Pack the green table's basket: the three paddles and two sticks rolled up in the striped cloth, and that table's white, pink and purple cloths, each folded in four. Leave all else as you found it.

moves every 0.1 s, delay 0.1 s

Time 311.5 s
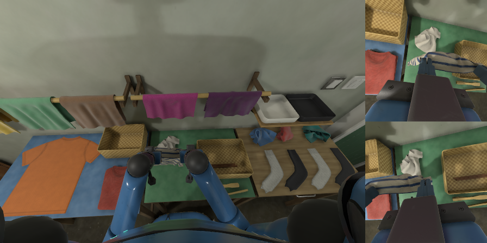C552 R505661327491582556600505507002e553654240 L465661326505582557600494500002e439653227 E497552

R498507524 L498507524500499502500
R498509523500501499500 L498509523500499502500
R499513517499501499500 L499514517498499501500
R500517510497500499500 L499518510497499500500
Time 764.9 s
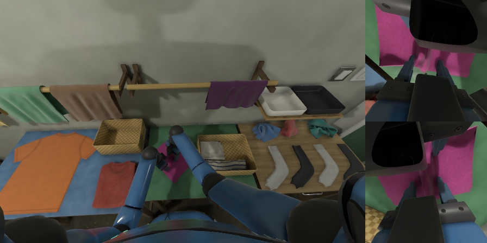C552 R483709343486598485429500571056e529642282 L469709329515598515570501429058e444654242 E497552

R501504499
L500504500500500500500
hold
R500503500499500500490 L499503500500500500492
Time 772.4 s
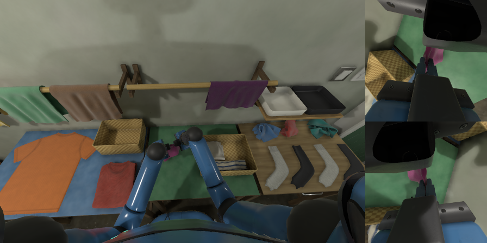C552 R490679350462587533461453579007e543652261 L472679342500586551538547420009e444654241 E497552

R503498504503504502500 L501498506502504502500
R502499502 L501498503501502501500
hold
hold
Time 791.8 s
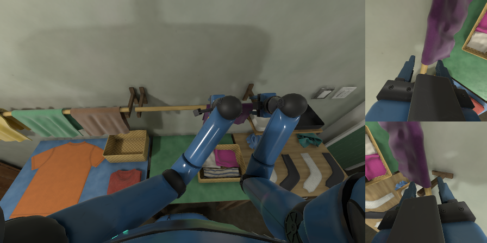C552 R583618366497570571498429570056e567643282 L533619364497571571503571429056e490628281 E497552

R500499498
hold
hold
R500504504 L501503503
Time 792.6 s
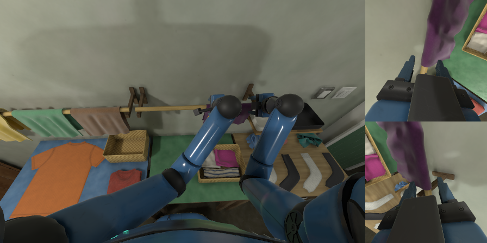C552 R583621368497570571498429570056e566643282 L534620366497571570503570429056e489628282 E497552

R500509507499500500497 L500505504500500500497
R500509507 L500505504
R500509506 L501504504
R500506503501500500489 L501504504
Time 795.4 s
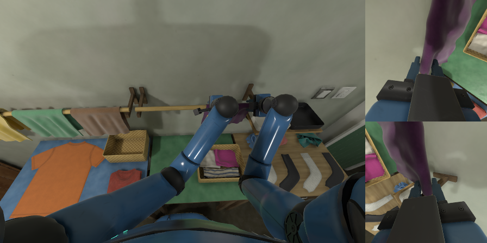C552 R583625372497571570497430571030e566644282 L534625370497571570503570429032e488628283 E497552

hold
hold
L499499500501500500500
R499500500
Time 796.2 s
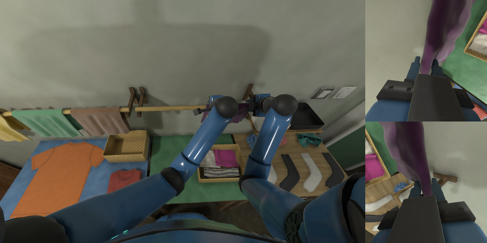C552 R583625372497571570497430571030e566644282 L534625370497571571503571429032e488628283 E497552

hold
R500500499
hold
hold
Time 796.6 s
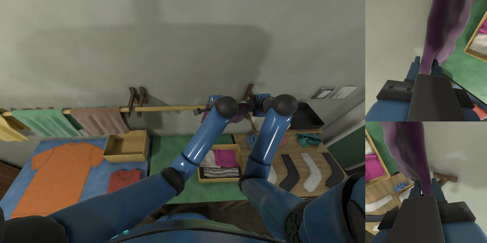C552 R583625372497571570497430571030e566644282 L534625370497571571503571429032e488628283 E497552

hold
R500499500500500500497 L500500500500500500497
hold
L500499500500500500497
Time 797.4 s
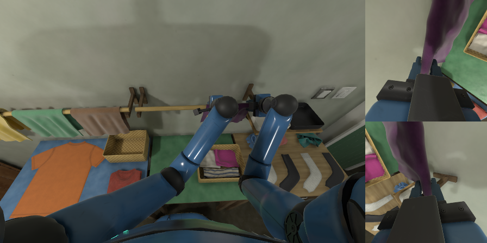C552 R583625372497571570497430571027e566644282 L534625370497571571503571429026e488628283 E497552

R500500500500500500497
L500499501500500500497
R500500500500500500497
R500500500500500500497 L499499501501500500497
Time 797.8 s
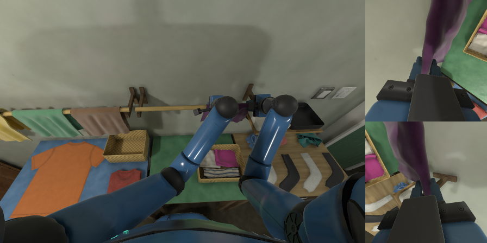C552 R583625372497570571497429570025e566644281 L534625370497571570503570429025e488628283 E497552

R500500500500500500497 L499499501501500500497
R500500500499500500497 L500499501500500500497
R500500500499500500497 L500499501500500500497
R500500500500500500497 L499499501500500500497
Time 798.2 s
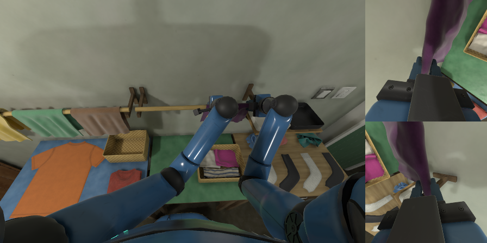C552 R583625372497571571497429571025e566644282 L534625370497571570503571429025e488628283 E497552

R500500500500500500497
L500499501501500500497
hold
R500500500500500500497
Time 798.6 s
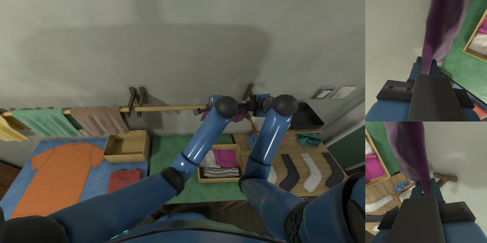C552 R583625372497571571497429571025e566644282 L534625370497571570502570429025e488628283 E497552

R500499499 L500498500
R500499499500500500497
R500499498500500500497 L500497499
R500498498500500500497
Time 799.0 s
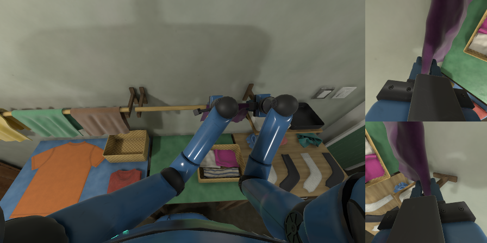C552 R583625371497571571497429571025e566644281 L534625370497571571502571429025e488628282 E497552

R500498498500500500497 L500496499
R500498497500500500497 L500496498
R500497497501500499497
R500497497500500499497 L500495498
R500497497500500500500 L500495497
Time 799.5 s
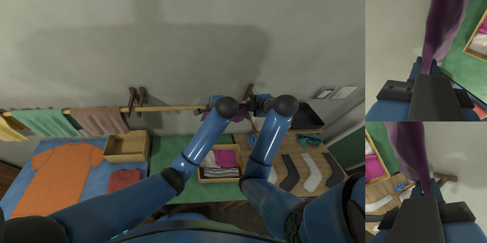C552 R583625371497571571497429571025e566644281 L534625369497571570502570429025e488628282 E497552

R500497497
R500497497 L500495498
R500497497 L500495498501500500497
R500497496
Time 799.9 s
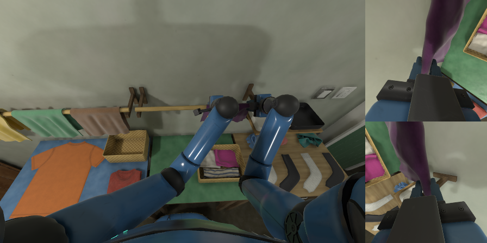C552 R583624371497571571497429571025e566644281 L534624369497571570502570429025e488628282 E497552

R500497496 L500495498501500500497
R500497497
R500497497 L499495498501500500497
R500497496 L499495497
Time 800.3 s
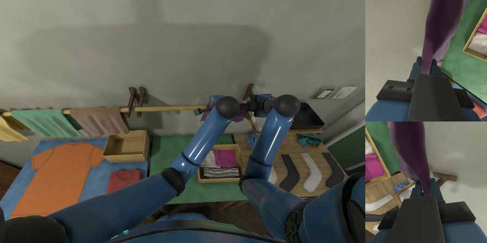C552 R583624370497571570497429571025e566644281 L534624369497571570502570429025e489628282 E497552

R500496496
L500495498
R499497497 L500495498
R499497497501501500497 L500495498501500499497
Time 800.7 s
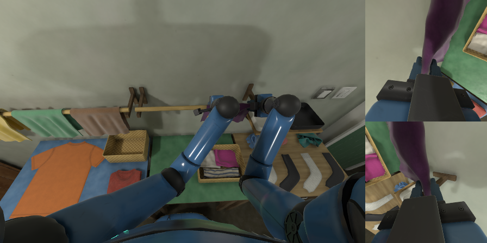C552 R583623370497571570497429571025e566644281 L534623368497571570502570429025e489628282 E497552

R499498497500500500497 L499496499501500500497
R500499499500500500497 L499499500501500500497
R500500501500500500497 L500501501500500500497
R500500500500500500497 L500501501500500500497
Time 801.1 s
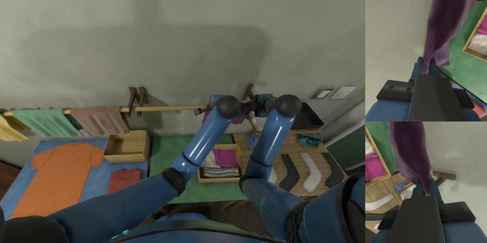C552 R583622370497570571497429570020e566644282 L534621368498571571503571430020e489628283 E497552

L500500501500500500497
R500500500500500500497 L499500501500500501497
L499500501500500501497
R500500500499500500497 L500501500500501500497
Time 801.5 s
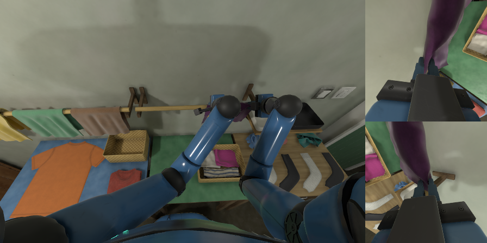C552 R583622369498570571498429570014e566644282 L534621368497571571503571430015e489628283 E497552

L500500500500501500497
R500500500500500500497 L499500500500500500497
L500499500500500500497
R500500500500500500497 L500499500500500500500
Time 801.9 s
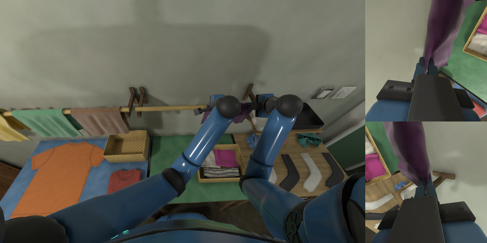C552 R583622368498570571498429570008e566644282 L534621367498570571502571430012e489628282 E497552

L500499499500500500497
L500500500
R500499501
R500499501500500500497
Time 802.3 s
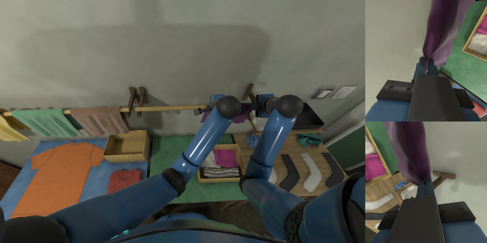C552 R583622368498570571498429570003e566644282 L534621367498570571502571430012e489628282 E497552

hold
hold
R500500500500500500506
hold
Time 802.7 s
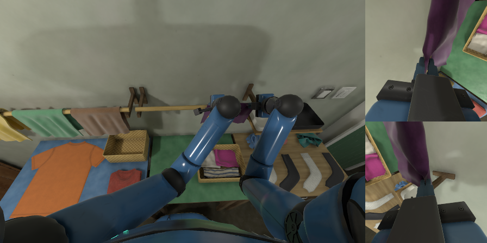C552 R583621368498571571498429570002e566643282 L534621367498570571502571430012e489628282 E497552

hold
hold
hold
hold
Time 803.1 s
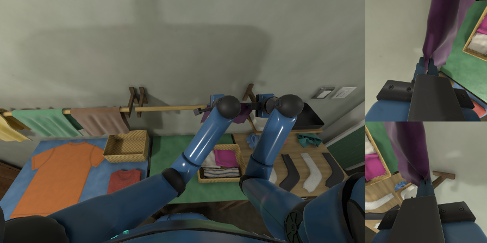C552 R583621368498571571498429570003e566644282 L534621367498570571502571430012e489628282 E497552

hold
hold
hold
hold
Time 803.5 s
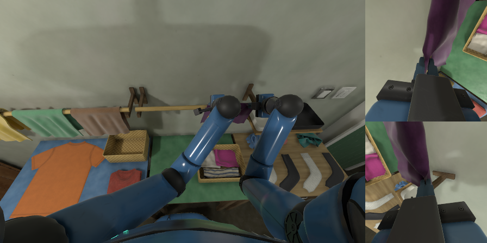C552 R583621368498571571498429570003e566644282 L534621367498570571502571430012e489628282 E497552

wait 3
L500500500500500500494
L500500500500500500494
L500500500500500500494
hold
L500500500500500500495
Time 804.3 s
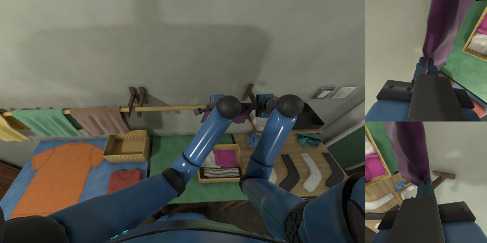C552 R583621368498571571498429570003e566644282 L534621367498570571502571430011e489628282 E497552

L500500500500500500495
L500500500500500500495
hold
hold
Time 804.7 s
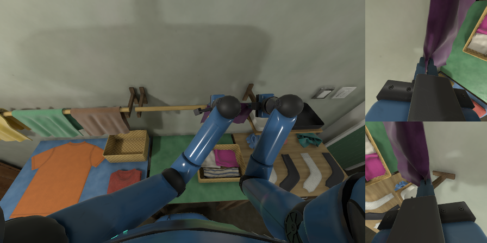C552 R583621368498571571498429570003e566644282 L534621367498570571502571430010e489628282 E497552

R500499493 L500499491
R501498484501500500500 L500499482501499500500
R501498479 L500499477
R501498477501500500500 L500499475
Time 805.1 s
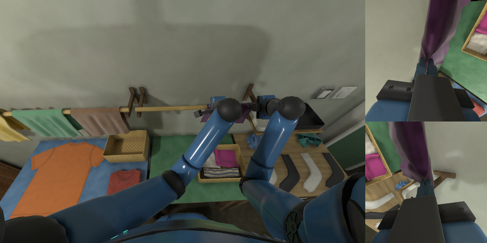C552 R583621365498570571498429570003e566644279 L534621363498570571503571430010e489630279 E497552

R501501479 L499502478
R501506483 L500506482
R500511485499499500500 L500511485498500500500
R499515486498500500500 L499515486
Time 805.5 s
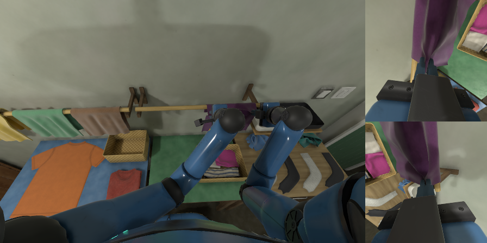C552 R584622356498569572498428569003e565647274 L534622354498570572503572430010e488633275 E497552

R499517487498500500500 L499517487498500500500
R499518486498500499500 L499517487498500500500
R498517486498500499500 L498518486498500500500
R497518487498500500500 L497518486498500500500
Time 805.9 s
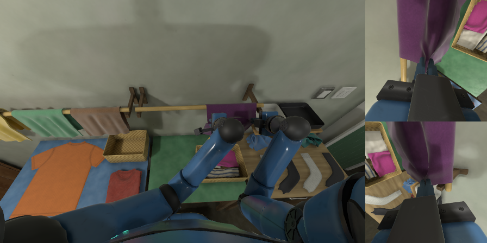C552 R583629350498571570497430571003e562650265 L533629348497572570503570428010e485637270 E497552

R495519488498500500500 L495519488498500500500
R494520489498500500500 L494520489498500500500
R493519491498500500500 L493518491
R492517493 L492516494499500500500
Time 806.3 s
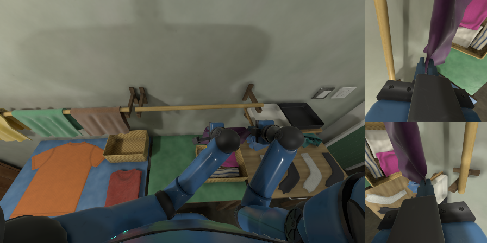C552 R581638344498573568497432573003e557653256 L531638342497574568503568426010e480641265 E497552

R490514495 L491514495
R489512497 L489513496
R488511497 L487512497
R486511497 L485510498
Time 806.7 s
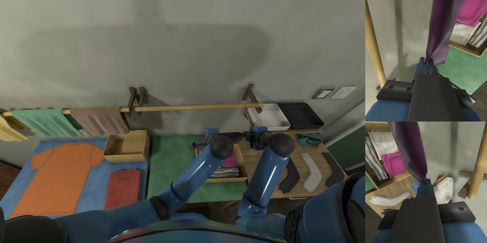C552 R577645342498574567497433574003e553654248 L527644340498574567502567426010e475645262 E497552

R484509498 L484509498
R483509498 L483510498
R482509498 L482510498
R481508498 L481508498
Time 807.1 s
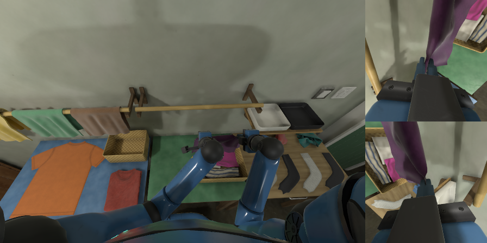C552 R570649341498574567497433574003e550654241 L520649339498574567502567426010e468648258 E497552

R480508498 L480508497
R479507498 L480507497
R479507498 L480507498
R480506498 L480507499
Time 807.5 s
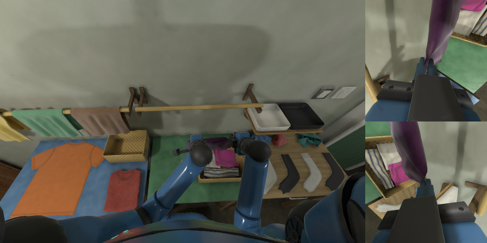C552 R561653341498574567497433574003e549653236 L512653338498574567503567426010e461651254 E497552

R480506498 L479506499
R480506498 L480506499
R480506498 L480505499
R480505498 L479505499
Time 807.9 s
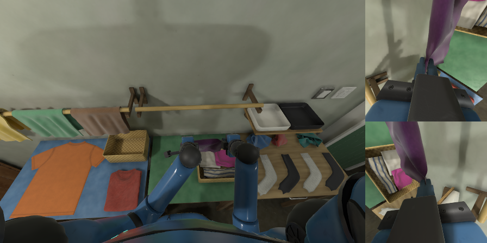C552 R552656340498574567497433574003e550653232 L503656338498574567503567426010e455652250 E497552

R478505498500501500500 L478505500499500500500
R476505498499501500500 L477505501499501500500
R475505498499501501500 L475505501500502500500
R475504498499502501500 L475505501499502500500
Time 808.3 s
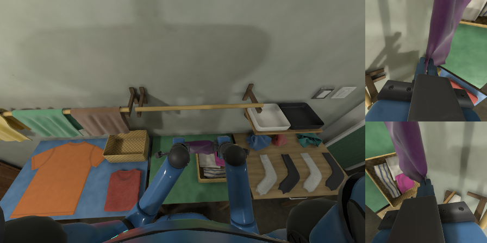C552 R544658339499574567498433574003e553653231 L494658338498575566502566425010e449653246 E497552

R476504498499502500500 L476504502499502500500
R476504498499502500500 L476504502499502500500
R477504498499502500500 L477503501499502500500
R479503498499502500500 L478503501500502500500
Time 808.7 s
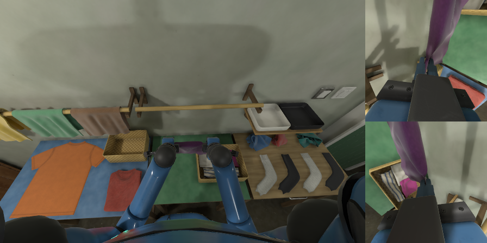C552 R531660339501575566501434575003e554653233 L482660339501576565500565424010e445654241 E497552

R481503498499502500500 L480503502500502500500
R482503499 L483503502
R486503499499501501500 L487502501499501501500
R490501499 L490502500
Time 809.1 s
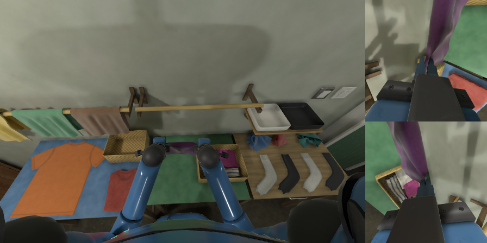C552 R523662338503576565503435576003e554653237 L473662340503576565498565424010e443654237 E497552

R494500499 L494501500
hold
hold
hold
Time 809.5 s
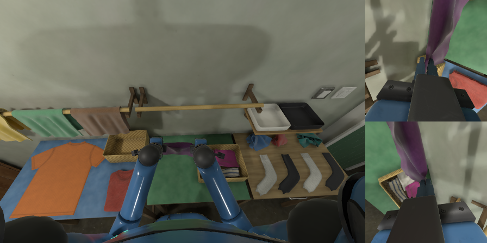C552 R520662338503576564504436576003e554654238 L470662340503577564496564423010e442654236 E497552

hold
hold
R500502500 L500502500
R500507500e500507501 L500507500e500507500
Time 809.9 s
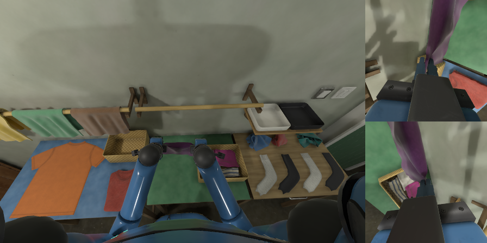C552 R520662338503576564504436576003e554654238 L470662340503577564496564423010e442654236 E497552

R500514500e499515501 L500513500e500515500
R500519500e500520500 L500519500e500520499
R500524500e501520499 L500524500e499520498
R501524500e501520499 L500524500e499520497
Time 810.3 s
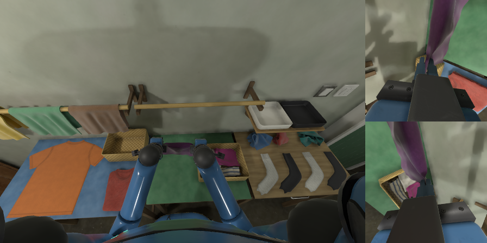C552 R520663338503576564504436576003e554655238 L470662340503577564496564423010e442655236 E497552

R500520500e500520500 L500520500e500520499
R500520500e500520500 L500520500e500520499
R500520500e500520500 L500520500e500520499
R500519500e500520500 L500520500e500520500
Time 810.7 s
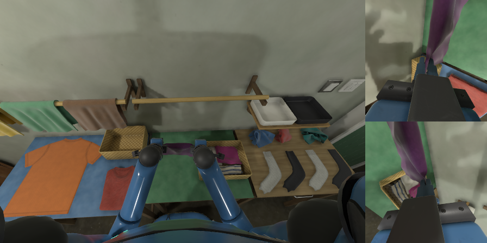C552 R520664338503576564504436576003e554655237 L470664340503577564496564423010e442655236 E497552

R500518500e500520501 L500518500e500520500
R500519500e500520501 L500518500e500520500
R500520500e500520500 L500519500e500520500
R500519499e500520501 L500519500e500520500
